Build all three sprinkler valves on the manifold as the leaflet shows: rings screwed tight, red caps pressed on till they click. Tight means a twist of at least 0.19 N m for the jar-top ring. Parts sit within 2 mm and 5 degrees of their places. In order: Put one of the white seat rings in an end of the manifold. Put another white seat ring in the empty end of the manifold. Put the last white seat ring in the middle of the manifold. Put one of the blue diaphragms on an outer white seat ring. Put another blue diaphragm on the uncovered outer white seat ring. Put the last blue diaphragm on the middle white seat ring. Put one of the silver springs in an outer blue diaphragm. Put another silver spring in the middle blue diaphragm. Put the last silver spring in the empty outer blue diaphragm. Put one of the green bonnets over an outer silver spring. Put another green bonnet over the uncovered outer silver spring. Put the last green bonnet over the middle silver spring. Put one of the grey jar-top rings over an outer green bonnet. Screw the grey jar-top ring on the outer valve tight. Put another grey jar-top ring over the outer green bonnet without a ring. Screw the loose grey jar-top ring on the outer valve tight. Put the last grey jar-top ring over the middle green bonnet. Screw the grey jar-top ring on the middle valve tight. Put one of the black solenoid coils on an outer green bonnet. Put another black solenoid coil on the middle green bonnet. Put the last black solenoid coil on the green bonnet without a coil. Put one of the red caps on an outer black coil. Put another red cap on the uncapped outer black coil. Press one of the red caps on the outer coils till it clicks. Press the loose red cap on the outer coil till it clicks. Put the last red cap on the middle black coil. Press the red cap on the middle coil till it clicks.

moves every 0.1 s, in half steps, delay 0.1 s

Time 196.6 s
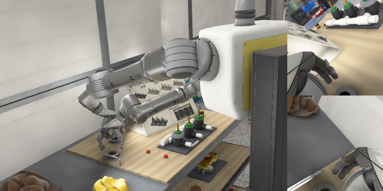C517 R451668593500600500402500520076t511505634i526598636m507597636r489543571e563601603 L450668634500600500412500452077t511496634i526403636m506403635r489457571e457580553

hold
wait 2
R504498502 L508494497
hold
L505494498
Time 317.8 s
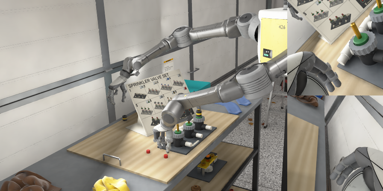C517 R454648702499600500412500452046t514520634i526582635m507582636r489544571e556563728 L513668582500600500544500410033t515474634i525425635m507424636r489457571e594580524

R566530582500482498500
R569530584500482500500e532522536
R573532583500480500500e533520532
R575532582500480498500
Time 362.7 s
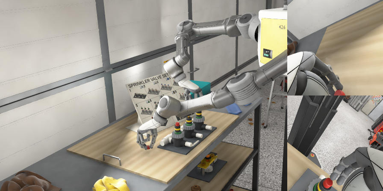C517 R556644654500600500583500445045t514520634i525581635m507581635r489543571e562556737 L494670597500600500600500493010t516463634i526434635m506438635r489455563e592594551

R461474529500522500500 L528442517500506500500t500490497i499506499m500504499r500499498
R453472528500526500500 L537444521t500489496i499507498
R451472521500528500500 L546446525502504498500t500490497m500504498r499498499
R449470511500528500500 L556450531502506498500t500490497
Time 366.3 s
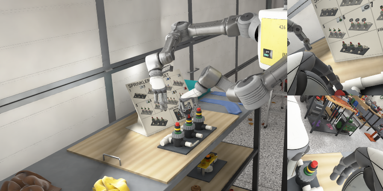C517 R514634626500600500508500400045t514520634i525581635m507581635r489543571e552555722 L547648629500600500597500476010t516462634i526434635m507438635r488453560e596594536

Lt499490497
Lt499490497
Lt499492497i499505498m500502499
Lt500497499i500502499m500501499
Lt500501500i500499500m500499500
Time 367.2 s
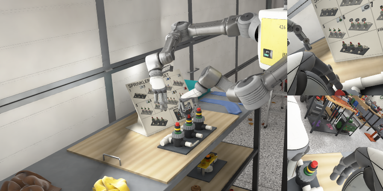C517 R514634626500600500508500400045t514520634i525581635m507581635r489543571e552555722 L546648629500600500597500476014t516464634i526432635m507437635r488453560e596594536

Lt499506500i500494500m500491500r500502503
Li500495500r501503507
Li500498500r501503507
Li500501500m500499500r500501506
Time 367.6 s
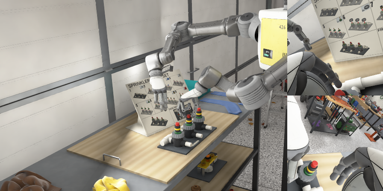C517 R514634626500600500508500400045t514520634i525581635m507581635r489543571e552555722 L546648629500600500597500476025t515469634i526427635m507429635r489455563e596594536

Lr500500504
Lr500500503
hold
L504494499
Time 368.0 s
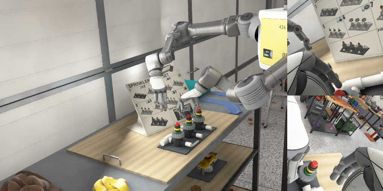C517 R514634626500600500508500400045t514520634i525581635m507581635r489543571e552555722 L546648629500600500597500476026t515470634i526428635m507428635r489456570e596594536

L503484497r500500501
L507474494e491482496
Re497498495 L514478491
L521486485
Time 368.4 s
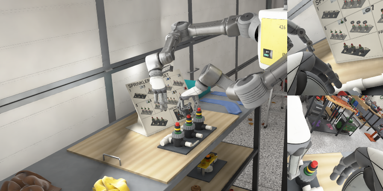C517 R514634626500600500508500400045t514520634i525581635m507581635r489543571e552555722 L547645629500600501597500476026t515471634i526428635m507428635r489456571e595593536

L523494485
L518498488
L509502494
L503504497
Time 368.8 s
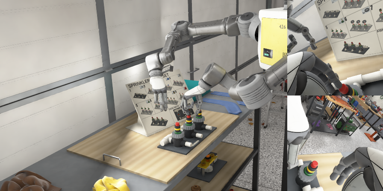C517 R514634626500600500508500400045t514520634i525581635m507581635r489543571e551555722 L551644626500600501597500476026t515471634i526428635m507428635r489456571e596592533

L504506499
L504508499
L504510499
L504512499
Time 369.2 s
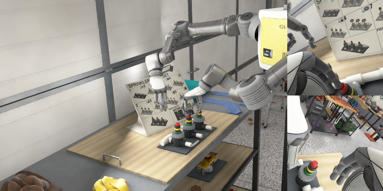C517 R514634626500600500508500400045t514520634i525581635m507581635r489543571e551555722 L551645626500600501597500476026t515471634i526429635m507428635r489456571e597593533

L503514497
L503518497
L504518497i500499501
L506518499
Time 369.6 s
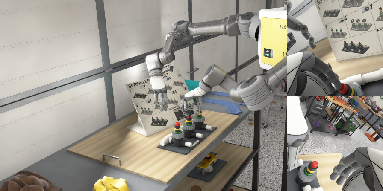C517 R514633626500600500508500400045t514520634i525581635m507581635r489543571e551555722 L550646626499600501597501476025t515471634i526430634m507428635r489456571e597594533

Li500498501
L505518497i500497502
hold
L505518497i501496502
L505516497t500502500i501493502m500498500
L505506497t499505500i501489502m500495501
L505496495t499508500i501484501m500491500
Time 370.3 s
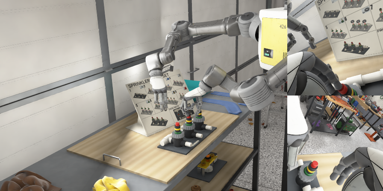C517 R514633626500600500508500400045t514520634i525581635m507581635r489543571e551555722 L550646626498600502597502476026t515471634i525430635m507428635r489456571e597594533

L501486485t499507500i501482501
L494480471498502498500i500485500
L488476445i500500499e502470453
L485474419i500506499e512464432
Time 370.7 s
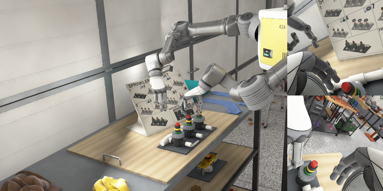C517 R514634626500600500508500400045t514520634i525581635m507581635r489543571e551555722 L550644623500600500597500476047t514479634i526412636m507419635r489456571e597592530

L481474400500504500500i500507500e523460417
L475474391e531458414
L474476389500504500500e535454415
L474478389500504500500e540456420
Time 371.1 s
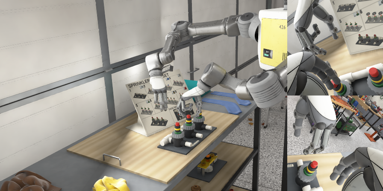C517 R514633626500600500508500400045t514520634i525581635m507581635r489543571e552555722 L545639604500600500596500474045t514480634i526418636m507419635r489456571e602584514

L474478389500504500500
L477480390500504498500
L479484402
L483488418500502500500
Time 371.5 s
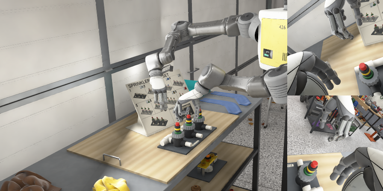C517 R514633626500600500508500400045t514520634i525581635m507581635r489543571e552555723 L540635581500600500596500471045t514480634i526418636m507419635r489456571e611575498

L488494441
L492500461
L498502482
hold
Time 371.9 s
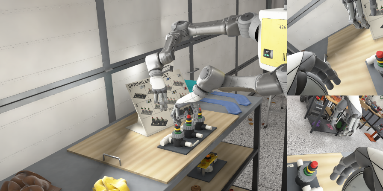C517 R514633626500600500508500400045t514520634i525581635m507581635r489543571e552555723 L536633568500600500595500470045t514480634i526418636m507419635r489456571e616571491

hold
hold
hold
hold
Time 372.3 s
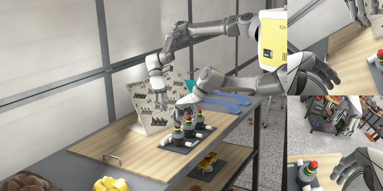C517 R514634626500600500508500400045t514520634i525581635m507581635r489543571e552555723 L536634568500600500595500470045t514480634i526418636m507419635r489456571e616571491

hold
hold
hold
hold
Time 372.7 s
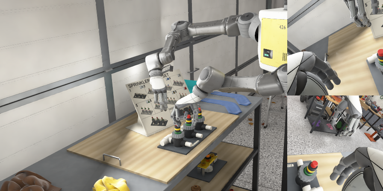C517 R514634626500600500508500400045t514520634i525581635m507581635r489543571e552555723 L536634568500600500595500470045t514480634i526418636m507419635r489456571e616571491

done
